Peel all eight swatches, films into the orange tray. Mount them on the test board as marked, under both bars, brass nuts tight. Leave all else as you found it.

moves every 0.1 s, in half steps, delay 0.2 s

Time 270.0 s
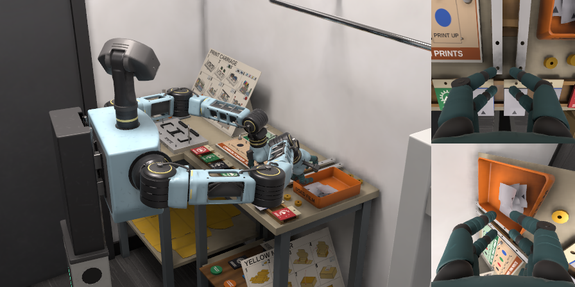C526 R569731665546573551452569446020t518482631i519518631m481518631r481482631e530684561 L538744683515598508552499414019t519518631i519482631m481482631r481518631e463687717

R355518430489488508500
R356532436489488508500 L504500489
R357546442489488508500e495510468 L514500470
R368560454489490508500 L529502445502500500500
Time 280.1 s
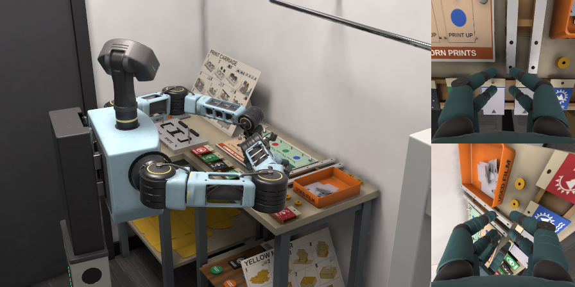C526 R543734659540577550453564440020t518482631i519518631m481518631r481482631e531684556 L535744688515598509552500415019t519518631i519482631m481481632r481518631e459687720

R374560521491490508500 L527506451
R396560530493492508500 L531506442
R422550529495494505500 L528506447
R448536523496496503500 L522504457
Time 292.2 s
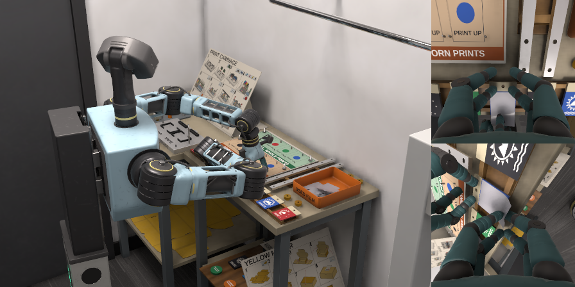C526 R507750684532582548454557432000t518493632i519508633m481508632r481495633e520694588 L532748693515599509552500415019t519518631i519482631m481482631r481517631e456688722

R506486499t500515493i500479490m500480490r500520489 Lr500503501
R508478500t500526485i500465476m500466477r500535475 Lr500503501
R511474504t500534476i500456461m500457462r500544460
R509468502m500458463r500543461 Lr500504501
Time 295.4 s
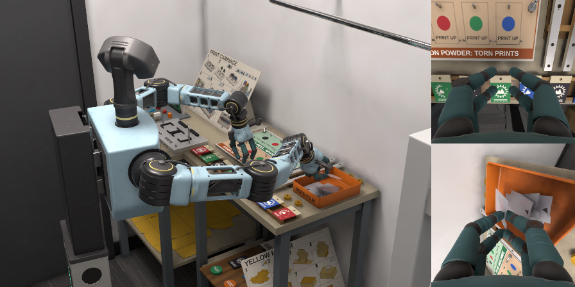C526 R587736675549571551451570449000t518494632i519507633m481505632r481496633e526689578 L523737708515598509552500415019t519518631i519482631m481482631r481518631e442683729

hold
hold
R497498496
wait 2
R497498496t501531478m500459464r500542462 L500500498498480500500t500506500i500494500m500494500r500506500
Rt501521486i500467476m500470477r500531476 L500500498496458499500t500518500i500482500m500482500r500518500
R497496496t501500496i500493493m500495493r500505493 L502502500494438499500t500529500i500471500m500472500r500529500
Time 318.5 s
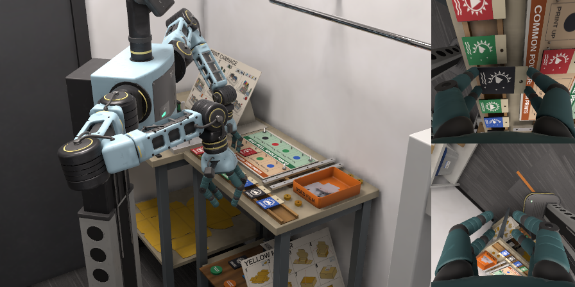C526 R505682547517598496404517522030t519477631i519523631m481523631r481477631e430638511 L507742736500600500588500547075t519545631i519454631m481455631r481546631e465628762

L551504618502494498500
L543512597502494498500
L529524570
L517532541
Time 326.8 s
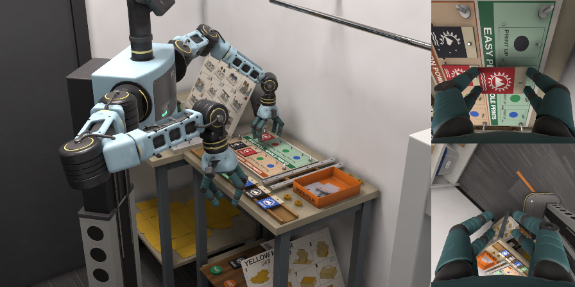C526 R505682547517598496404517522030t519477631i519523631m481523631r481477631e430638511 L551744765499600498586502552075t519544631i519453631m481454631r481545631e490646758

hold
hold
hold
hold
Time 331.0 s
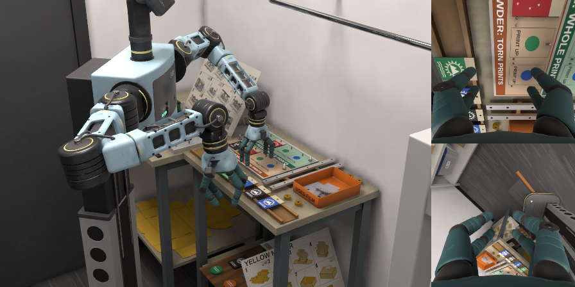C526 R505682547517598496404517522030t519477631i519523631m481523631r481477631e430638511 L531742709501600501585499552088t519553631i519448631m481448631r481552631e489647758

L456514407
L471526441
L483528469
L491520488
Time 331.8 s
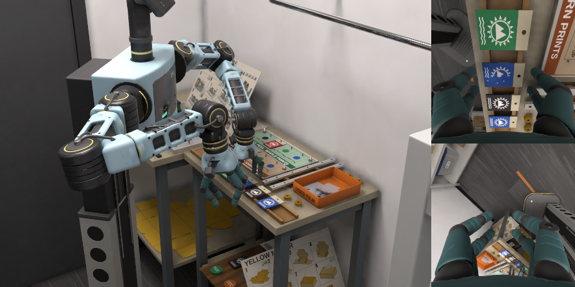C526 R505682547517598496404517522030t519477631i519523631m481523631r481477631e430638511 L522746687500600500585500552088t519553631i519448631m481448631r481552631e499656751

hold
L498500502
hold
L498500502
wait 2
L498510502
L498522502
L498528502
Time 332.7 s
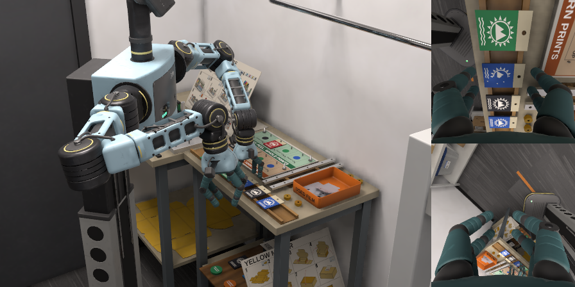C526 R505682547517598496404517522030t519477631i519523631m481523631r481477631e430638511 L522747687500600500585500552088t519553631i519448631m481448631r481552631e499656751

L498526500
L498518500
hold
L498502500
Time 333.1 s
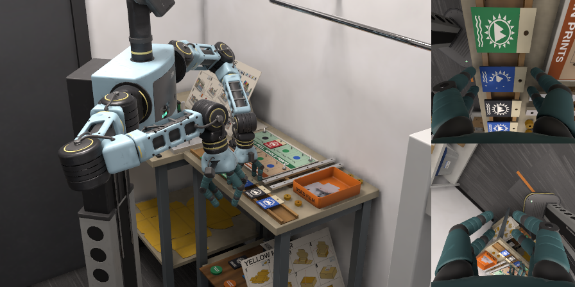C526 R505682547517598496404517522030t519477631i519523631m481523631r481477631e430638511 L522751688500600500585500552088t519553631i519448631m481448631r481552631e499658750

hold
hold
Lt500488500i500512500m500511500r500487500
Lt500487500
Lt500488500i500512500m500511500r500488500
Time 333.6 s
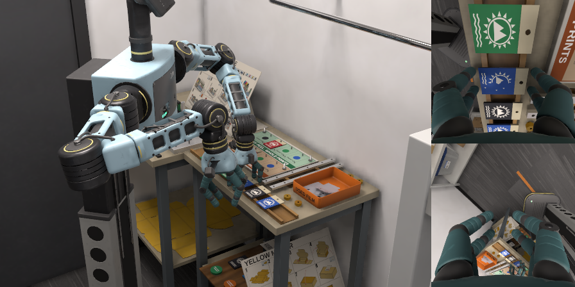C526 R505682547517598496404517522030t519477631i519523631m481523631r481477631e430638511 L522752687500600500585500552088t519552631i519448631m481448631r481552631e500658750

Lt500499500i500503500m500502500r500497500
Lt500495500i500511500m500509500r500491500
Lt500490500i500518500m500517500r500484500
L498486500t500488500i500520500m500519500r500482500
L498464502
L509448512m500517500
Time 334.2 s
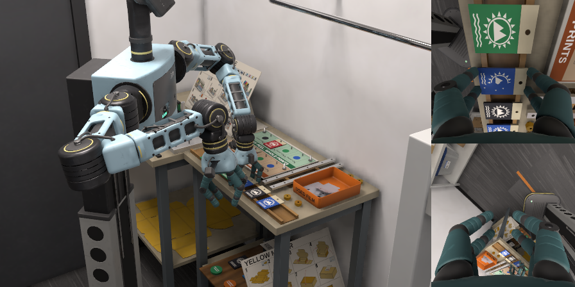C526 R505682547517598496404517522030t519477631i519523631m481523631r481477631e430638511 L522751688500600500585500552075t519545631i519454631m481454631r481545631e499658750

L523446532r500482499
L548456561
L570474591
L587488612
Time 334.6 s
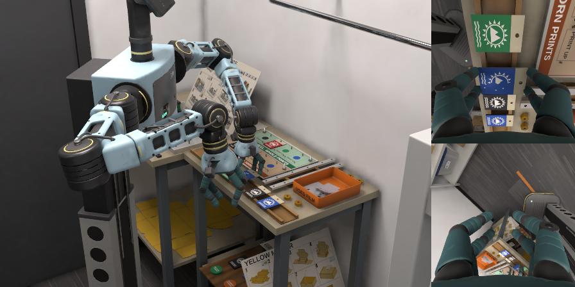C526 R505682547517598496404517522030t519477631i519523631m481523631r481477631e430638511 L524744690500600500585500552075t519545631i519454631m481454631r481545631e497655752

L591496622
L585504613
L574512597
L554522570
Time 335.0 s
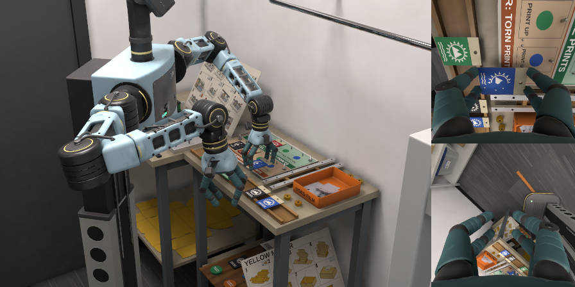C526 R505682547517598496404517522030t519477631i519523631m481523631r481477631e430638511 L538742708500600500586501552075t519545631i519454631m481454631r481545631e492649756

L532532544
L515532521
L504522509
hold
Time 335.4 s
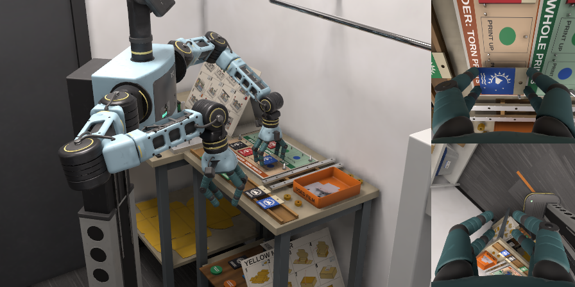C526 R505682547517598496404517522030t519477631i519523631m481523631r481477631e430638511 L546747720500600499586501552075t519545631i519454631m481454631r481545631e493650756

hold
hold
hold
hold
L498498498
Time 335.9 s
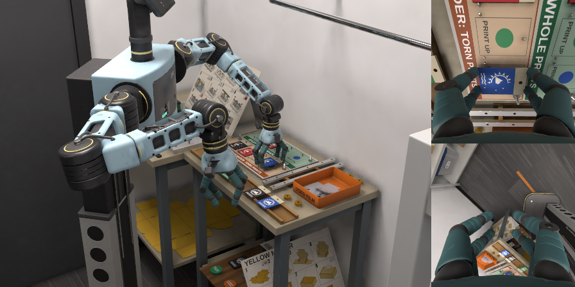C526 R505682547517598496404517522030t519477631i519523631m481523631r481477631e430638511 L547748721500600500585500552075t519545631i519454631m481454631r481545631e493650755

hold
L498498498
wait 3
L500502500500498500500
L500506500
L500510500
L498512500
L498512500
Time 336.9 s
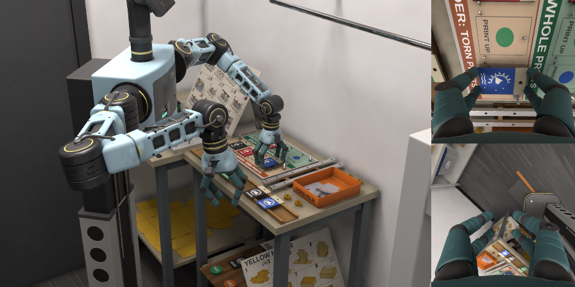C526 R505682547517598496404517522030t519477631i519523631m481523631r481477631e430638511 L547749720500600500585500553075t519545631i519454631m481454631r481545631e494651755

L498510500
L498506500
hold
hold
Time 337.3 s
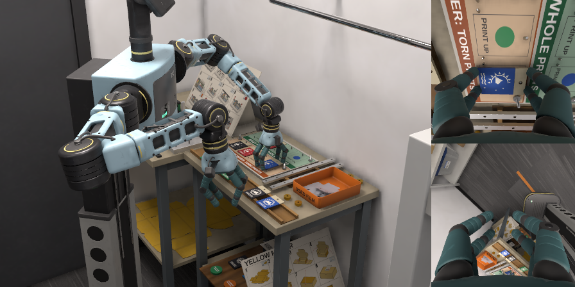C526 R505682547517598496404517522030t519477631i519523631m481523631r481477631e430638511 L547751720500600500585500553075t519545631i519454631m481454631r481545631e494651755

hold
Lt500494500i500510500m500509500r500491500
Lt500499500i500499500m500499500r500499500
Lt500502500i500498500m500498500r500502500
Lt500504500i500496500m500496500r500504500
Lt500507500i500495500m500495500r500507500
Lt500506500m500495500
Lt500503500i500498500m500497500
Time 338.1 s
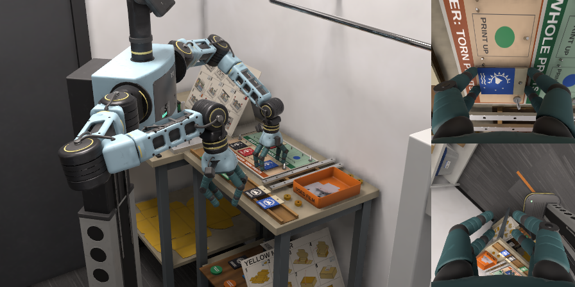C526 R505682547517598496404517522030t519477631i519523631m481523631r481477631e430638511 L547751720500600500585500553081t519548631i519451631m481451631r481548631e494652755

Lm500500499r500501500
Lm500501500
hold
L498486500
L498462500
L495444487
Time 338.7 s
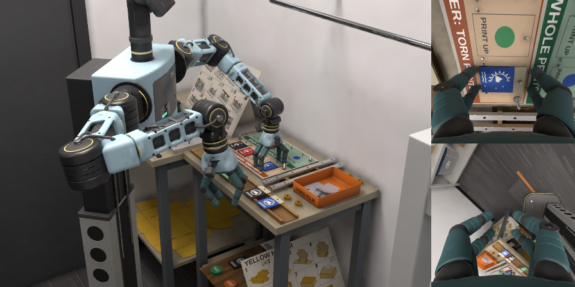C526 R505682547517598496404517522030t519477631i519523631m481523631r481477631e430638511 L547751720500600500585500553088t519552631i519448631m481448631r481552631e494652755

L489436466
L477448429
L465466393e526504486
L457486366e545522472
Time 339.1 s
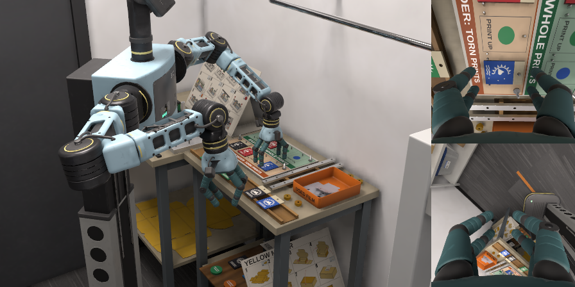C526 R505682547517598496404517522030t519477631i519523631m481523631r481477631e430638511 L546742717500600500585500553088t519552631i519448631m481448631r481552631e492648756

L455494352
L454498348
L454498350
L457506364
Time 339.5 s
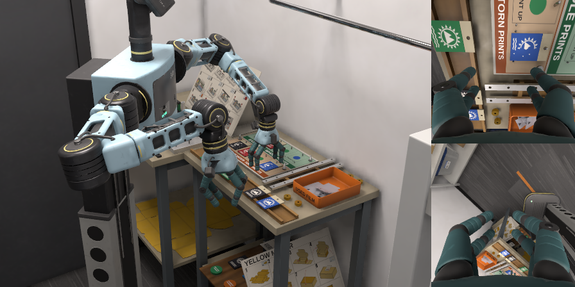C526 R505682547517598496404517522030t519477631i519523631m481523631r481477631e430638511 L540740696500600500585500553088t519552631i519448631m481448631r481552631e501653751

L462516387
L472528418
L482538453
L489536478
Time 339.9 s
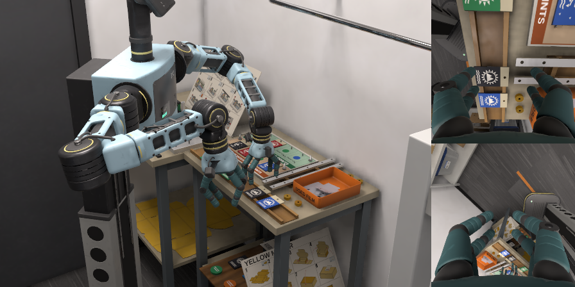C526 R505682547517598496404517522030t519477631i519523631m481523631r481477631e430638511 L534741674500600501585500553088t519552631i519448631m481448631r481552631e510661741

hold
L498510498
hold
hold
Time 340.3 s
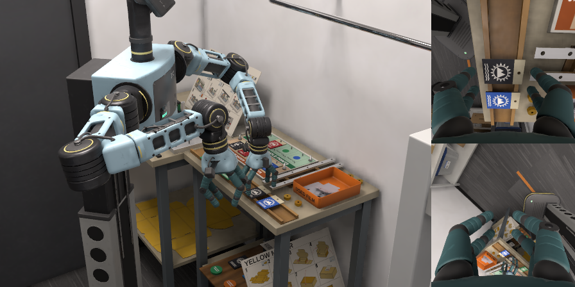C526 R505682547517598496404517522030t519477631i519523631m481523631r481477631e430638511 L532746669500600500585500553088t519552631i519448631m481448631r481552631e511664738

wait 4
L498500502
hold
hold
L496510503500502500500
L496520503
L496528503
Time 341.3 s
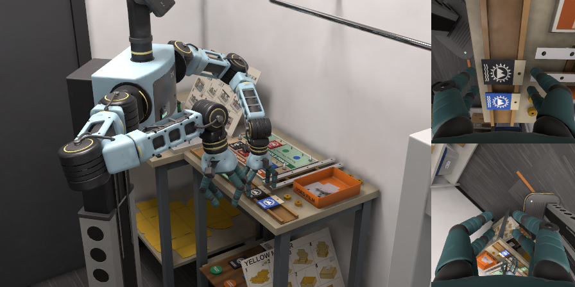C526 R505682547517598496404517522030t519477631i519523631m481523631r481477631e430638511 L533747669500600500585500553088t519552631i519448631m481448631r481552631e511664738

L498526502
L498518500
L498508500
hold
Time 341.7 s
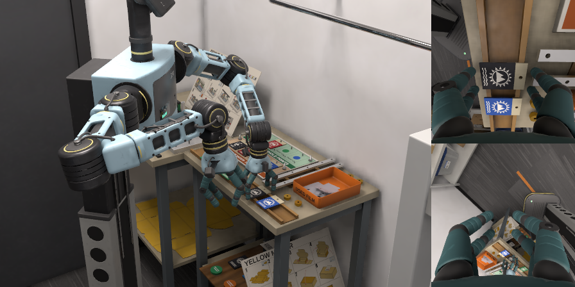C526 R505682547517598496404517522030t519477631i519523631m481523631r481477631e430638511 L532751670500600500585500552088t519552631i519448631m481448631r481552631e511666737

hold
Lt500494500i500505500m500505500r500494500
Lt500487500i500511500m500511500r500488500
Lt500488500i500511500m500511500r500488500
Lt500499500i500504500m500503500r500495500
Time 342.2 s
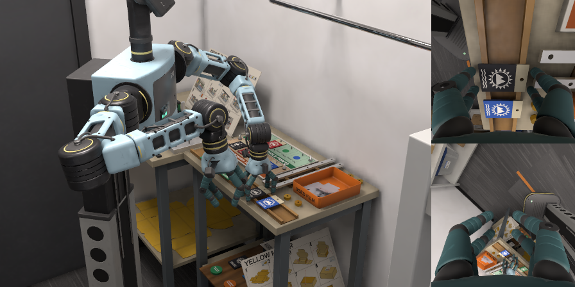C526 R505682547517598496404517522030t519477631i519523631m481523631r481477631e430638511 L532752670500600500585500552083t519549631i519450631m481450631r481549631e511666737

Lt500497500i500506500m500506500r500495500
Lt500492500i500514500m500513500r500488500
L498496500t500487500i500519500m500519500r500482500
L498474500
L499450504
L501434522e493462526
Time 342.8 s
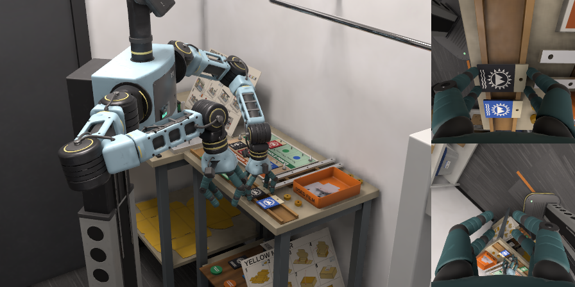C526 R505682547517598496404517522030t519477631i519523631m481523631r481477631e430638511 L532751670500600500585500552075t519544631i519453631m481454631r481545631e511666737

L504434550
L511454592
L517476631
L521492659
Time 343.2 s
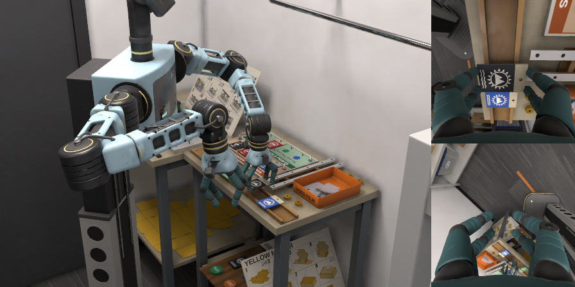C526 R505683547517598496404517522030t519477631i519523631m481523631r481477631e430638511 L533741674500600500586500552075t519544631i519453631m481454631r481545631e508659744

L524498671
L523498675
L523498675
L522498673
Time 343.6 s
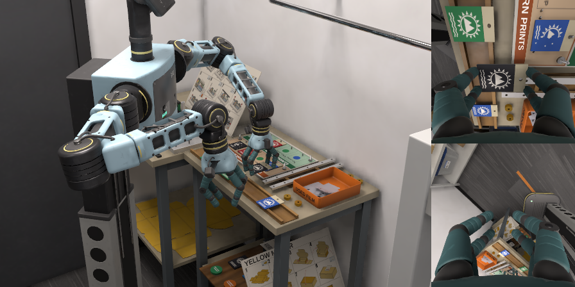C526 R505682547517598496404517522030t519477631i519523631m481523631r481477631e430638511 L536740699500600499586500552075t519544631i519453631m481454631r481545631e494649756

L524498673
L524498673
L523498675
L523498675
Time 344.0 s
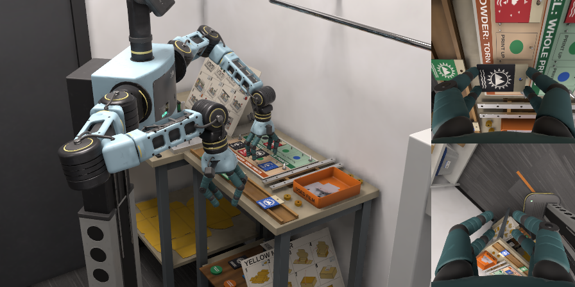C526 R505682547517598496404517522030t519477631i519523631m481523631r481477631e430638511 L540740728500600499586501552075t519544631i519453631m481454631r481545631e484642760

L522498673
L521498667
L521500657
L517512629
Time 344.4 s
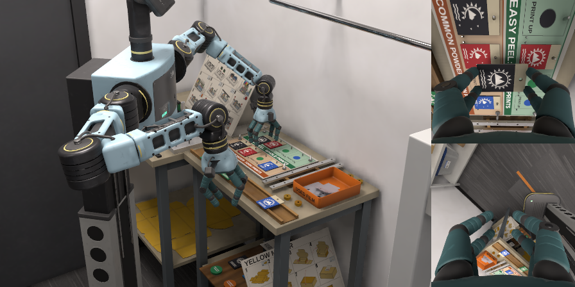C526 R505682547517598496404517522030t519477631i519523631m481523631r481477631e430638511 L544740757499600499585501552075t519544631i519453631m481454631r481545631e482640761

L512528598
L506542558
L502546528
L500534508
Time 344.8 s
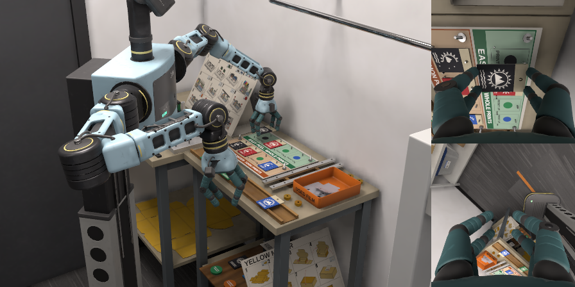C526 R505682547517598496404517522030t519477631i519523631m481523631r481477631e430638511 L546741776500600499585501552075t519544631i519453631m481454631r481545631e485644759

hold
L498506498
hold
hold
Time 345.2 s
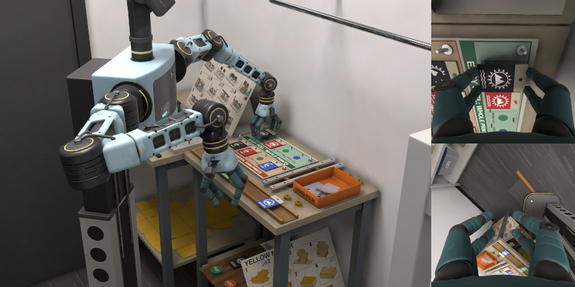C526 R505682547517598496404517522030t519477631i519523631m481523631r481477631e430638511 L547748780500600499585501552075t519544631i519453631m481454631r481545631e489648758

hold
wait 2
L499498494
hold
hold
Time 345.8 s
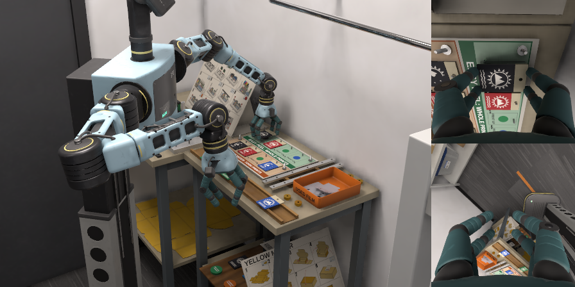C526 R505682547517598496404517522030t519477631i519523631m481523631r481477631e430638511 L547748780500600500585500552075t519544631i519453631m481454631r481545631e489648758

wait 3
L500502500500498500500
L500504500
L500508500
L498510500
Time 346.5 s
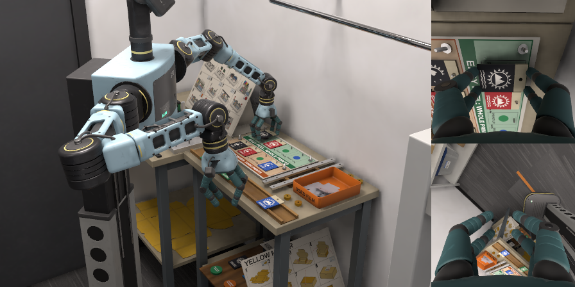C526 R505682547517598496404517522030t519477631i519523631m481523631r481477631e430638511 L547748780500600500585500552075t519544631i519453631m481454631r481545631e489648758

L498512500
L498510498
L498506498
hold
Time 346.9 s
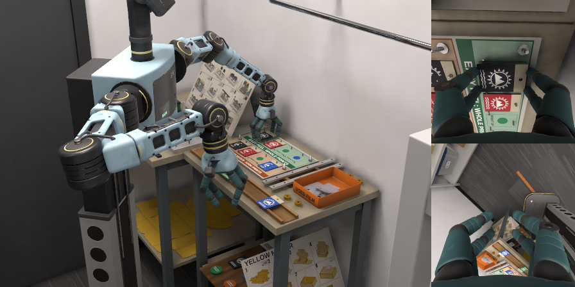C526 R505682547517598496404517522030t519477631i519523631m481523631r481477631e430638511 L547750780500600500585500553075t519544631i519453631m481454631r481545631e490649757

hold
L498490500
L498482500
L498482500
L498488498
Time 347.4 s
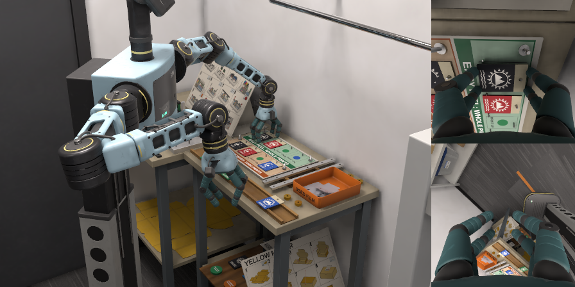C526 R505682547517598496404517522030t519477631i519523631m481523631r481477631e430638511 L547750780500600500585500553075t519544631i519453631m481454631r481545631e490649757

hold
hold
hold
hold
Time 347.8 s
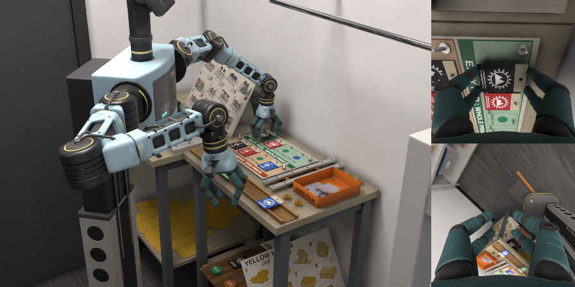C526 R505682547517598496404517522030t519477631i519523631m481523631r481477631e430638511 L547749780500600500585500553075t519544631i519453631m481454631r481545631e489648758

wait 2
L498500498
L500502498
L500504498500498500500
L500506498
L498508500
L498508500
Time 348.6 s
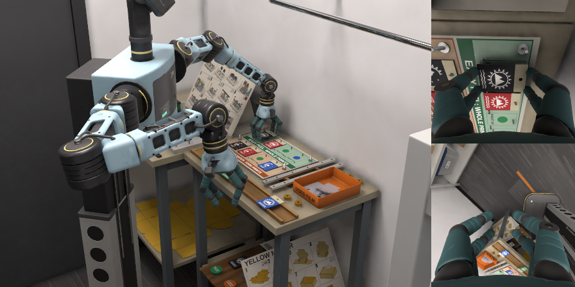C526 R505682547517598496404517522030t519477631i519523631m481523631r481477631e430638511 L547749780500600500585500553075t519544631i519453631m481454631r481545631e490649757

L498506500
L498504498
hold
hold
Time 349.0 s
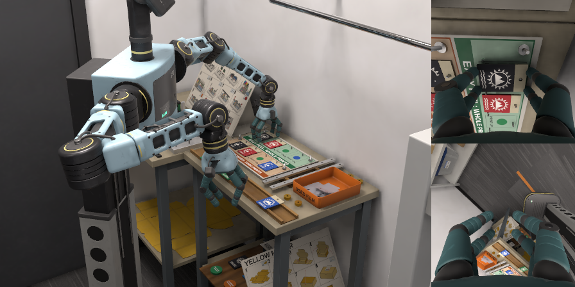C526 R505682547517598496404517522030t519477631i519523631m481523631r481477631e430638511 L547751780500600500585500553075t519544631i519453631m481454631r481545631e490650757

L498490498
L498482500
L498482500
hold
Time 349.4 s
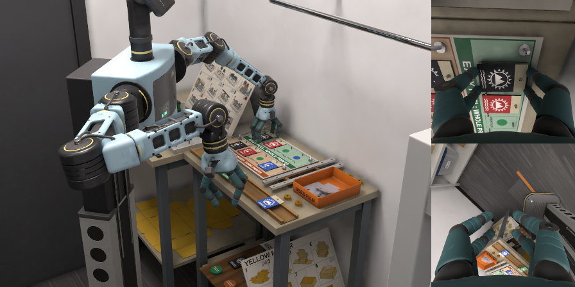C526 R505682547517598496404517522030t519477631i519523631m481523631r481477631e430638511 L547750780500600500585500553075t519544631i519453631m481454631r481545631e490649757

hold
hold
hold
hold
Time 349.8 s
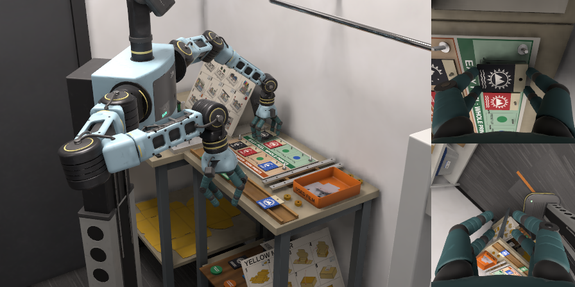C526 R505682547517598496404517522030t519477631i519523631m481523631r481477631e430638511 L547749780500600500585500553075t519544631i519453631m481454631r481545631e489648757

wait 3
L500502500
L500504500
L500506500
L498508498
L498508498
hold
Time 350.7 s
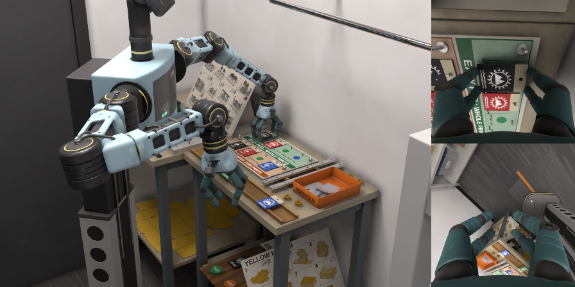C526 R505682547517598496404517522030t519477631i519523631m481523631r481477631e430638511 L547750780500600500585500553075t519544631i519453631m481454631r481545631e490649757

L498504500
hold
hold
hold
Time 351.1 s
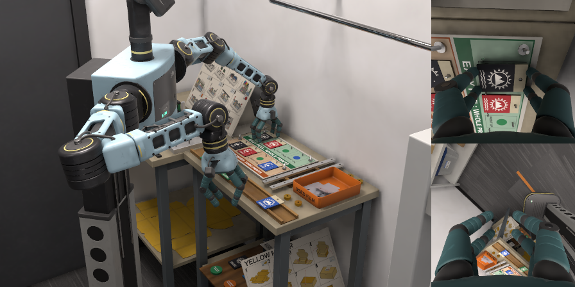C526 R505682547517598496404517522030t519477631i519523631m481523631r481477631e430638511 L547751780500600500585500553075t519544631i519453631m481454631r481545631e490650757

hold
Lt500492500i500514500m500514500r500488499
Lt500497500i500505500m500505500r500496500
Lt500501500i500499500m500499500r500501500
Lt500503500i500497500m500497500r500503500
Lt500505500i500495500m500495500r500505500
Lt500508500i500494500m500494500r500507500
Lt500505500i500496500m500496500r500505500
Li500499500m500499500r500502500
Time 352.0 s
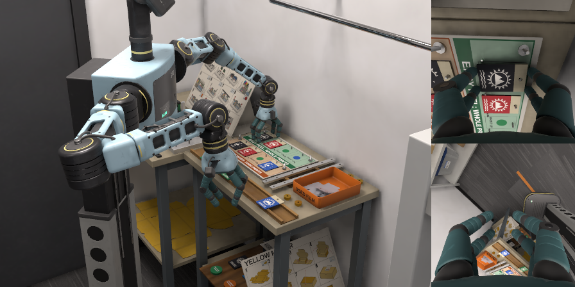C526 R505682547517598496404517522030t519477631i519523631m481523631r481477631e430638511 L547751780500600500585500553083t519548631i519449631m481450631r481549631e490650757

Li500501500
hold
L498494498
L498474498
L491454494
L469446478
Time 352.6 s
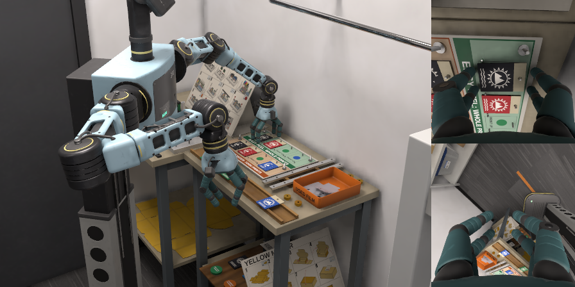C526 R505682547517598496404517522030t519477631i519523631m481523631r481477631e430638511 L547751780500600500585500553089t519552631i519447631m481447631r481552631e490650757

L440454456
L410468433
L388484415500502500500
L376494406
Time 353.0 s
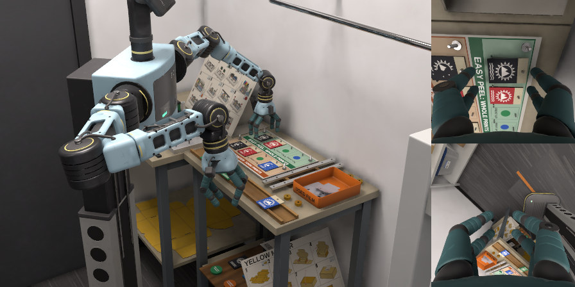C526 R505682547517598496404517522030t519477631i519523631m481523631r481477631e430638511 L542743776500600501585500553089t519552631i519447631m481447631r481552631e481640761

L371498402e431436504
L371498401
L369500401496502503500
L369500403
